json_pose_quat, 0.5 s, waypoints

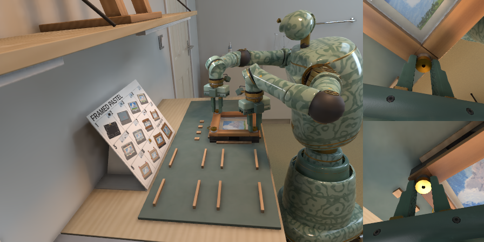R 531 125 70, 1 2 -100, -93 37 0, 24. L 370 324 69, -2 0 -100, -90 -44 2, 24. Base. Camera 434 1290 531, 21 -89 -40, -98 -19 -10
{"right": {"position": [0.531, 0.125, 0.070], "rotation": [0.011, -0.561, 0.827, 0.005], "gripper": 0.024}, "left": {"position": [0.370, 0.324, 0.069], "rotation": [0.005, 0.848, -0.530, -0.007], "gripper": 0.024}, "base": [0.000, 0.000, 0.000]}

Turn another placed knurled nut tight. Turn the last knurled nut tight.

{"right": {"position": [0.531, 0.126, 0.069], "rotation": [0.008, -0.395, 0.919, 0.009], "gripper": 0.012}, "left": {"position": [0.370, 0.323, 0.069], "rotation": [0.005, 0.733, -0.680, -0.004], "gripper": 0.012}}
